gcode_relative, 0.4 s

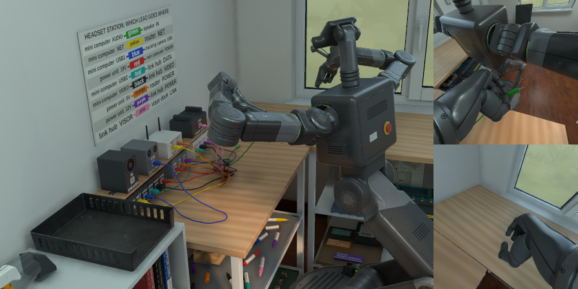R 397 -336 267, 35 21 -91, 52 -85 1, 6, tips 18 32 107, 18 63 107, 7 44 74, -10 40 66, -21 39 59. L 208 303 276, -40 32 -86, 60 80 2, 0, tips 16 -39 107, 19 -52 109, 6 -45 62, -10 -44 55, -22 -42 50. Base. Camera -786 1531 907, 65 -66 -38, -73 -68 -6

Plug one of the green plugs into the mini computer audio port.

T1 G91 G1 X0.0 Y0.0 Z0.0 A0.0 B0.0 C0.0 S6.2
T2 G91 G1 X1.9 Y-15.1 Z59.5 A-0.1 B1.2 C7.5 S0.4
T2 M100 (thumb) 2.0 -8.9 -8.0
T2 M100 (index) 3.0 7.1 -9.1
T2 M100 (middle) 0.0 0.4 1.1
T2 M100 (ring) 0.1 1.1 0.6
T2 M100 (little) 0.4 0.5 1.1
